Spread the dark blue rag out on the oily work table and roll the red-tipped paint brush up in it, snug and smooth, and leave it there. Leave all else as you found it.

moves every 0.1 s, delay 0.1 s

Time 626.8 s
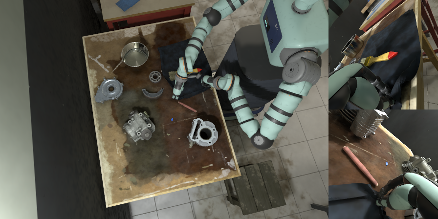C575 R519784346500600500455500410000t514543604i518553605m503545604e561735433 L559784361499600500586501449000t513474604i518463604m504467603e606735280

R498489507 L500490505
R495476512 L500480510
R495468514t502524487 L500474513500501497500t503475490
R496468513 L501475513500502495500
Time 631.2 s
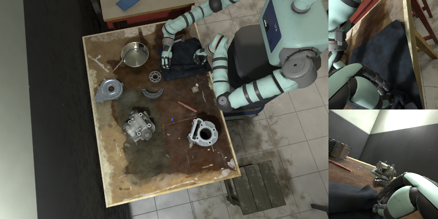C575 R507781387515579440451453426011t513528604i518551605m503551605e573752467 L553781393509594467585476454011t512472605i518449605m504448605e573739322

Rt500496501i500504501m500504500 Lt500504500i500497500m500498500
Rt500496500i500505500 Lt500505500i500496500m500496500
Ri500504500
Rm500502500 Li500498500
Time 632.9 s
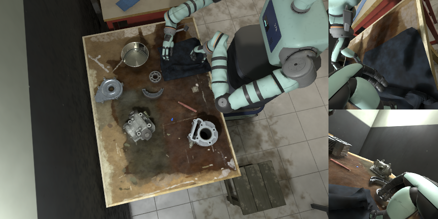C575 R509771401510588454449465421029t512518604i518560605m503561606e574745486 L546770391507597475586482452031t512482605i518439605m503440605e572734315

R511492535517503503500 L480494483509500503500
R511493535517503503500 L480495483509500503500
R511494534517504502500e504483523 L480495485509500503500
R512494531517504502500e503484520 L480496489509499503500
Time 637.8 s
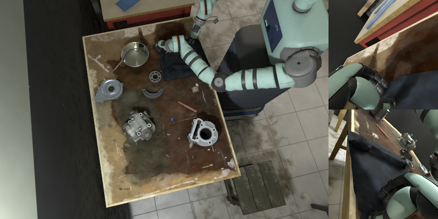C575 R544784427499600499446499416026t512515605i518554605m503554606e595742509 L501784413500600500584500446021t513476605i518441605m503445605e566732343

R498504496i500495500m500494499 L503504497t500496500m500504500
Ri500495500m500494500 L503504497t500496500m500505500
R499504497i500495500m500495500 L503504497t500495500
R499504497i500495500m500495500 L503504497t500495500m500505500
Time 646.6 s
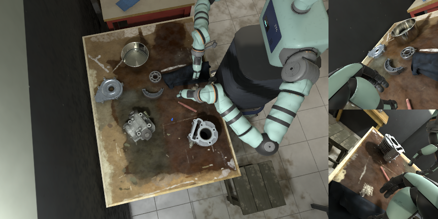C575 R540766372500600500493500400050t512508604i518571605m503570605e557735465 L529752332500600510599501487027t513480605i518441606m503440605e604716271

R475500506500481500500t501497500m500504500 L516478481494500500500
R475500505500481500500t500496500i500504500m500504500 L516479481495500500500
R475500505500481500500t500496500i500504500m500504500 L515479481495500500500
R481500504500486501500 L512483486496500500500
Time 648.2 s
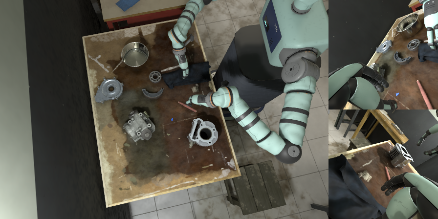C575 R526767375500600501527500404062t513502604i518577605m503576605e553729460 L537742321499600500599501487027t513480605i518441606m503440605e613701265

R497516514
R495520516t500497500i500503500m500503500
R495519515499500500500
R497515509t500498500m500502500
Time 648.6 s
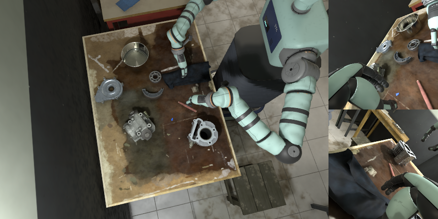C575 R524774380500600500527500404067t513500604i518579605m503579605e556733463 L537742321499600500599501487027t513480605i518441606m503440605e613701265

R500511501
R502507493
R504504489
R504503488
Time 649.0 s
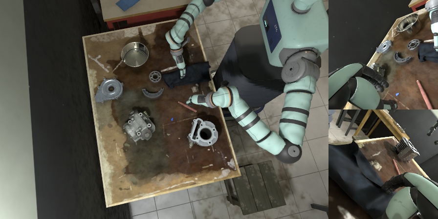C575 R524779379501600500527500404069t513498604i518580605m503580605e557735460 L537742321499600500599501487027t513480605i518441606m503440605e613701265

R504505490
R503507494
R502508497
hold
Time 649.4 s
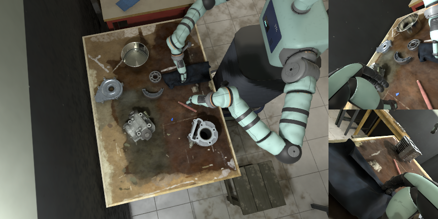C575 R525783375501600500527500404069t513498604i518580605m503580605e557736457 L537742321499600500599501487027t513480605i518441606m503440605e613701265

R501500500
hold
hold
hold
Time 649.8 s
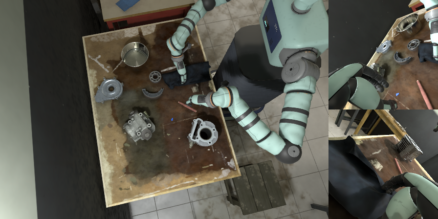C575 R525784375500600500527500404069t513498604i518580605m503580605e558736457 L537742321499600500599501487027t513480605i518441606m503440605e613701265

hold
R501496499507499502500
R502494497514499504500
R503494496517500505500
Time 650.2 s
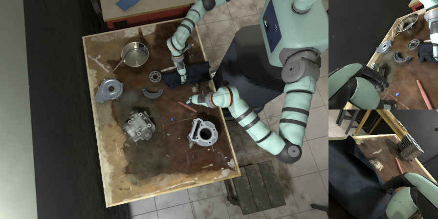C575 R525783375499600507527507404069t513498604i518580605m503580605e555733454 L537742321499600500599501487027t513480605i518441606m503440605e613701265

R503494496517500505500
R502494497517500506500
R502494496516500505500i500501500
R503496492510500503500
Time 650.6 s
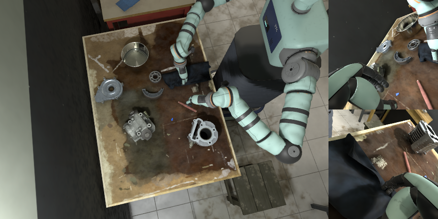C575 R526780373491594532526533409069t513498604i518580605m503580605e552725444 L537742321499600500599501487027t513480605i518441606m503440605e613701265

R504498487i499501500
R505499485
R505499485
R505499485i500503500
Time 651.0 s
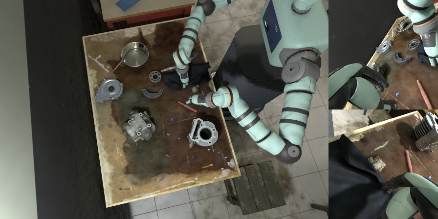C575 R527780368490592538525539411069t513498604i517579605m503580605e553724437 L537742321499600500599501487027t513480605i518441606m503440605e613701265

R505499485
R505500485m501501500
R505498486
R504490490
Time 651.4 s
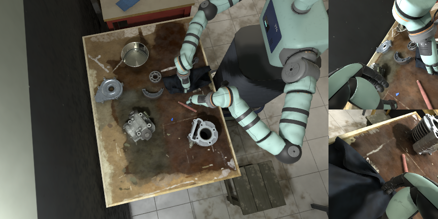C575 R529780361490592538525539411069t513498604i517579606m504580605e555722429 L537742321499600500599501487027t513480605i518441606m503440605e613701265

R502482495499500500500t500501500m500499500
R499483506494500499500i500499499 L501498501
R497489516488500497500t500501500i500498500
R495495522485500496500t500504500m500499500
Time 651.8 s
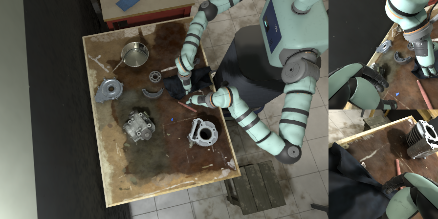C575 R529774360491594532526533409069t513499604i517581605m504580605e553723436 L537742321499600501599501487027t513480605i518441606m503440605e613701265

R494498525485500495500t500502500i500498500m500498500
R494499526485500495500t500505500i500496500
R494500524485500496500t500499500i500498500
R495506522489500497500t500499500
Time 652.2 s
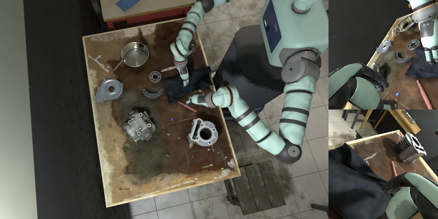C575 R526774370497600509527510404062t513503604i517577605m504578605e554731453 L537742321499600500599501487027t513480605i518441606m503440605e613701265

R496511519493500498500
R498507511
hold
hold
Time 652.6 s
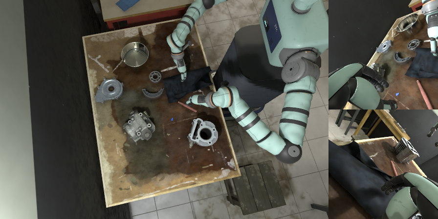C575 R524778376499600500527500404064t513501604i517578605m504578605e556734458 L537742321499600500599501487027t513480605i518441606m503440605e613701265

hold
R504500490500500499500t500501500i500499500m500499500
R506504481500499499500
R505511485
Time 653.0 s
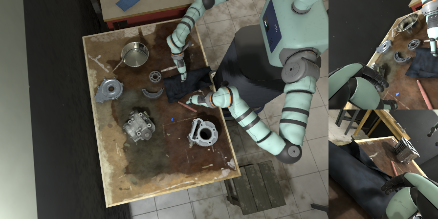C575 R525778372500600500528500404063t513502604i517577605m504578605e556734453 L537742321499600500599501487027t513480605i518441606m503440605e613701265

R503516494
R502511499499500500500
hold
hold
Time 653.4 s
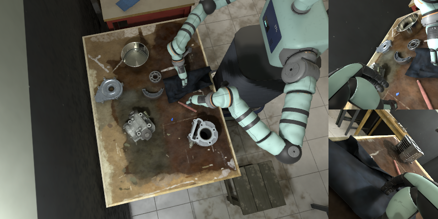C575 R526784369501600500528500404062t513502604i517577605m504577605e558736451 L537742321499600500599501487027t513480605i518441606m503440605e613701265

hold
R501499501t500504500i500497500m500497500
Rt500509500i500492500m500492500
Rt500513500i500488500m500488500
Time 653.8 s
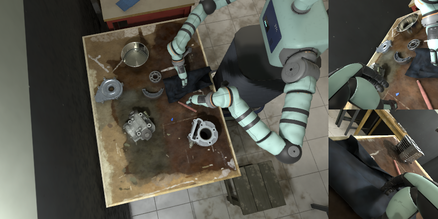C575 R526784369500600500528500404056t513505604i517573605m504574605e558736451 L537742321499600500599501487027t513480605i518441606m503440605e613701265

Rt500512500i500488500m500488500
Rt500507500
Rt500509499i500495499m500497499
Rt501520497i500489498m500494498
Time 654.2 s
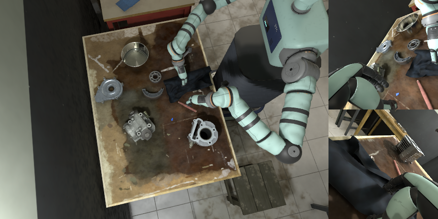C575 R526784369500600500528500404043t513510605i517565606m504567606e558736451 L537742321499600500599501487027t513480605i518441606m503440605e613701265

Rt502528494i500485497m500492498
Rt502527494i500484497
Rm500491498
hold
Rt502527494i500483497m500490498
hold
Rt502528493
Ri499483496
R501496501
R500481503
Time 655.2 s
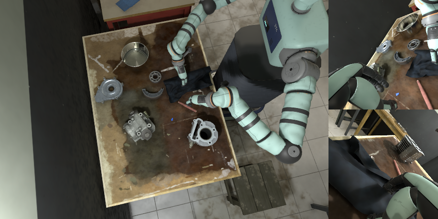C575 R526784369500600500528500404042t513511605i518566605m504567605e558736451 L537742321499600500599501487027t513480605i518441606m503440605e613701265

R500466505
R499462508
R498464511i500482496
R497469518
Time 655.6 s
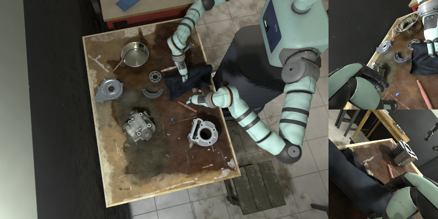C575 R526771372500600500528500404042t513512605i517566605m504567605e554730456 L537742321499600500599501487027t513480605i518441606m503440605e613701265

R495475526500501499500
R493482534500502499500
R491487540500503500500m500489498
R490489542500503500500
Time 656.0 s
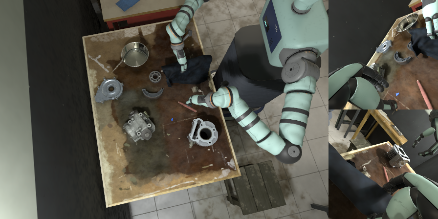C575 R523761384500600500526500403042t513512605i518566605m504567605e553727469 L537742321499600501599501487027t513480605i518441606m503440605e613701265

R491490542500502500500
R491490543500502500500e506496528
R491491540501502499500e506496524
R495494525
